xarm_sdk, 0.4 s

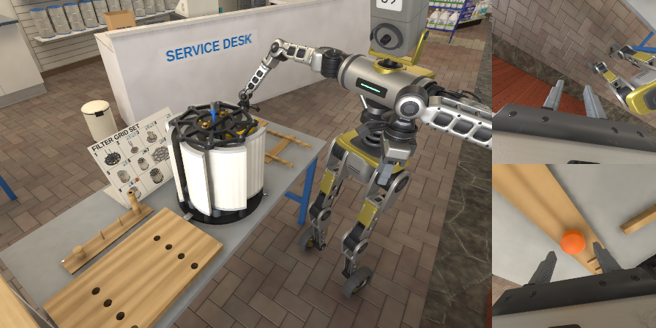R 235 -637 29, 21 -1 -98, 8 100 0, 70. L 338 242 392, 0 0 -100, -77 -64 0, 39. Base. Camera 945 510 887, -42 -65 -63, -83 55 0
right.set_servo_cartesian([235.2, -637.3, 28.7, 179.8, 11.9, 175.1])
right.set_gripper_position(540)
left.set_servo_cartesian([337.6, 241.8, 391.6, -179.9, 0.2, -50.1])
left.set_gripper_position(299)
base.move(0.0, 0.0, 0.0)

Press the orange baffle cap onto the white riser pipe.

right.set_servo_cartesian([238.0, -638.1, 4.6, 179.8, 11.9, 175.1])
right.set_gripper_position(509)
